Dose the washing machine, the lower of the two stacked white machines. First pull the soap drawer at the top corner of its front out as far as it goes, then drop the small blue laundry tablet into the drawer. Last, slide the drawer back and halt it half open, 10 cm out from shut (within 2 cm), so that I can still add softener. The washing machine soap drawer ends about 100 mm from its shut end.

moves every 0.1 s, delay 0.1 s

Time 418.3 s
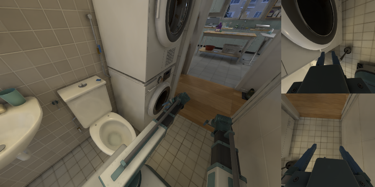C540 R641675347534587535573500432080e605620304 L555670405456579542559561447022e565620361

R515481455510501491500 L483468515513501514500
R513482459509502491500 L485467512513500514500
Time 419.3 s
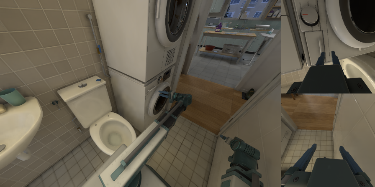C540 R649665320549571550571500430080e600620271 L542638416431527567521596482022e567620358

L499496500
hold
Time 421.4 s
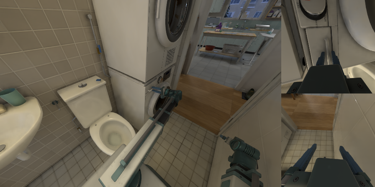C540 R649665320549571550571500430080e600620271 L527635428429523567518597485022e555620367

hold
L500498499500500500478
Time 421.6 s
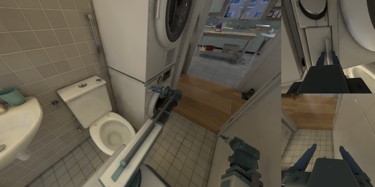C540 R649665320549571550571500430080e600620271 L527635429430523567518597485022e555620368

hold
hold
hold
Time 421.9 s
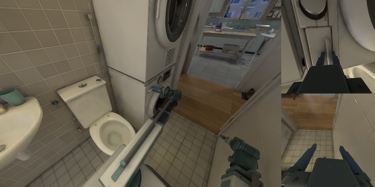C540 R649665320549571550571500430080e600620271 L527635429429523567518597485018e555620367

hold
R499498499
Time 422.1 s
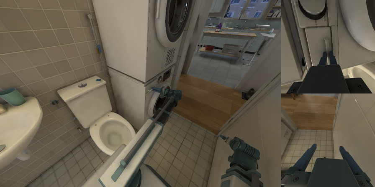C540 R649665320549571550571500430080e600620271 L527635428430523567518597485010e555620367

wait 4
L504498496
L510498491
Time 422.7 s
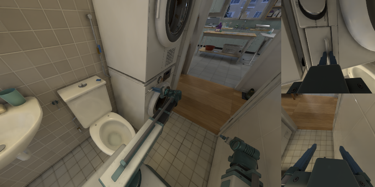C540 R649665320549571550571500430080e600620271 L527635428430523567518597485010e555620367

L519498483
L527498477
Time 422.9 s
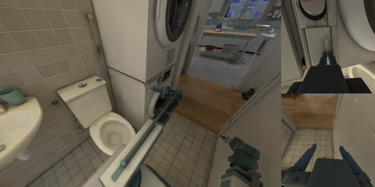C540 R649665320549571550571500430080e600620271 L529635427430523567518597485010e557620366

L531498474
L532498474
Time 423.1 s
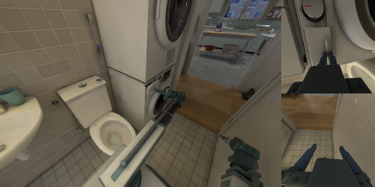C540 R649665320549571550571500430080e600620271 L534635422429523567518597485010e561620362

L533498474
L533498474
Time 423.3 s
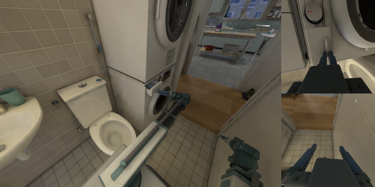C540 R649665320549571550571500430080e600620271 L541635416429523567518597485010e567620357

L533498474
L533498475
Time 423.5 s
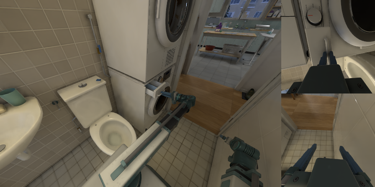C540 R649665320549571550571500430080e600620271 L546635412429523567518597485010e573620353

L532498477
L529498479
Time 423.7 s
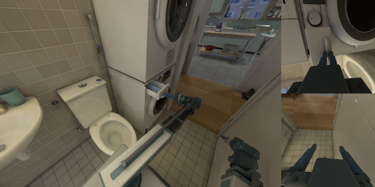C540 R649665320549571550571500430080e600620271 L554635405429523567518597485010e578620348

L523498484
L518498489
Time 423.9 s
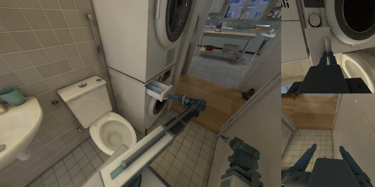C540 R649665320549571550571500430080e600620271 L560635400429523567518597485010e584620345

L513498493
L510498497
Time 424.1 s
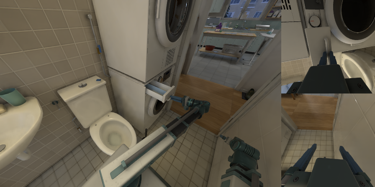C540 R649665320549571550571500430080e600620271 L563635397429523566518597485010e587620342

L507498499
hold
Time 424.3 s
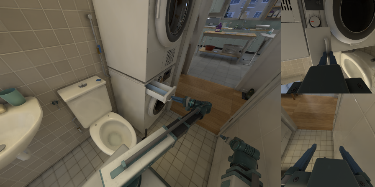C540 R649665320549571550571500430080e600620271 L564635396429523566518597485010e588620341

hold
L500499499500500500500
hold
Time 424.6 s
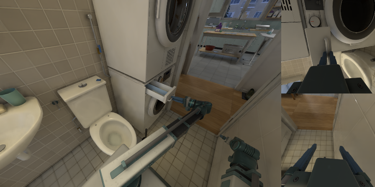C540 R649665320549571550571500430080e600620271 L565635396429523566518597485010e588620341

hold
hold
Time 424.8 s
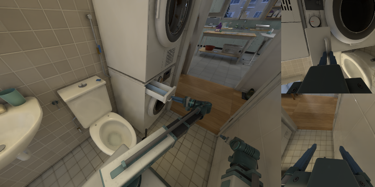C540 R649665320549571550571500430080e600620271 L564635396429523566518597485010e588620341

hold
R499498500
hold
L499499499
R500498499500500500500 L499499499500500500514
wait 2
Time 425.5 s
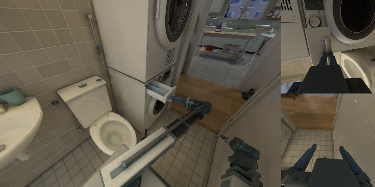C540 R649665320549571550571500430080e600620271 L564635396429523566518597485010e588620341

hold
L501498499
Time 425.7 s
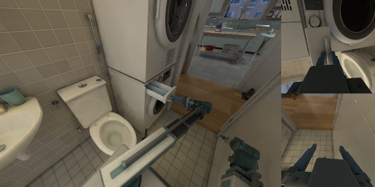C540 R649665320550571550571500430080e600620271 L564635396429524566518597485022e588620341

L506497498501501500500
L511497495
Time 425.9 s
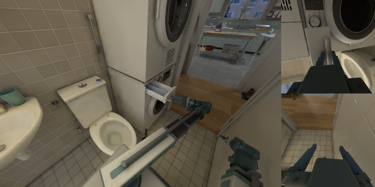C540 R649665320550571550571500430080e600620271 L565635396429523566518597485024e588620341

L513498492
L512498490
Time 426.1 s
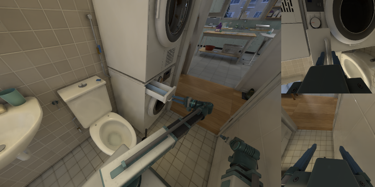C540 R649665320550571550571500430080e600620271 L567635395430523567518597485024e590620340

L509499491
L505499494
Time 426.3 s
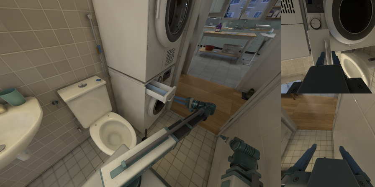C540 R649665320550571550571500430080e600620271 L570635393429523567518597486024e592620339

hold
hold
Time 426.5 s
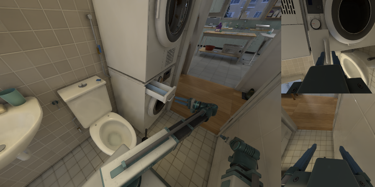C540 R649665320550571550571500430080e600620271 L571635391430523567518597485024e594620337

R499498500
R499497500 L499497500
R500492500e500494500 L499492500e500494500
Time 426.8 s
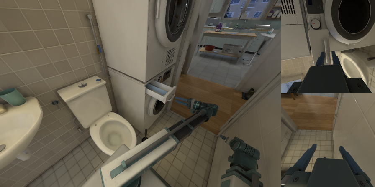C540 R649665320550571550571500430080e600620271 L571635391430523567518597485024e594620337

R500486500e500488500 L500487499e500488499
R499481499e499483500 L500481499e500483499
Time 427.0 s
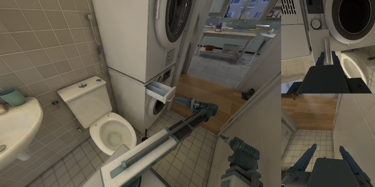C540 R649665320549571550571500430080e600620271 L571635391430523567518597485024e594620337

R499476499e498480499 L499476500e500480499
R499471500e498478498 L499472500e500478499
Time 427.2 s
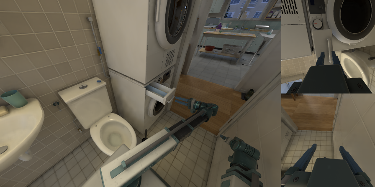C540 R649665320549571550571500430080e600620271 L572635391429523567518597485024e594620337

R499470500e497478498 L499471499e500478499
R499472499e498478498 L499472499e500478499
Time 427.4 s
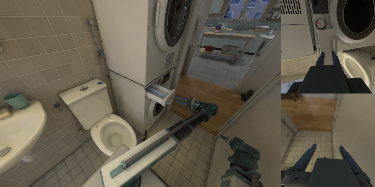C540 R649665320550570551571500430080e600619271 L571635391429522567517597486024e594619337

R500474499e500478499 L499474500e499478499
R500473500e499478500 L499474500e500478500
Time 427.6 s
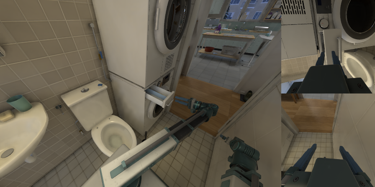C540 R649664320550570551571500430080e600620270 L571634391429521567517598487024e594620337

R499473500e499479500 L499475499e500479499
R499473499e499479499 L499474499e500479499
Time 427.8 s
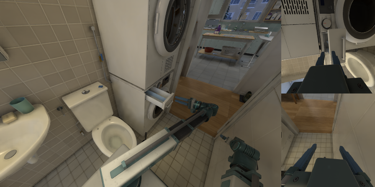C540 R649664320550570551571500430080e600620270 L571634391429521567517598487024e594620337

R499473499e499478499 L500474499e500478499
R499473500e499478500 L500474500e500478500
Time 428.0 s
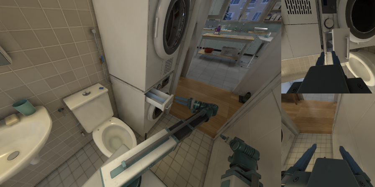C540 R649664320550569551571500430080e600619270 L571634391429521567517598487024e594619337

R499474500e500478500 L499475500e500478500
R500473500e500478500 L499474500e499478499
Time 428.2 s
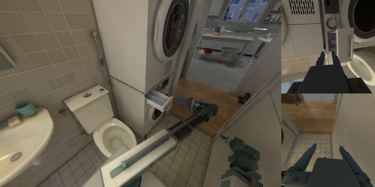C540 R649664320550569551571500430080e599620270 L572634391429521567517598487024e594620337

R500473499e500478500 L499475499e499478499
R499474499e499479500 L499475499e499479499
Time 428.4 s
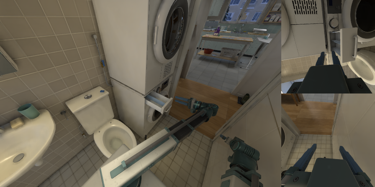C540 R649664320550569551571500430080e600620270 L571634391429521567517598487024e594620337

R499477499e500479501 L499477499e499479499
R499481500e502480502 L499482500e499480500
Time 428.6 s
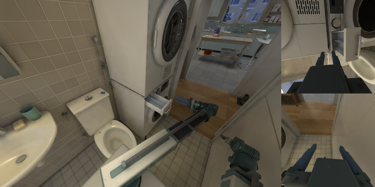C540 R649664320550570551571500430080e600620270 L571634391429521567517598487024e594620337

R500487500e501487502 L499488500e499487500
hold
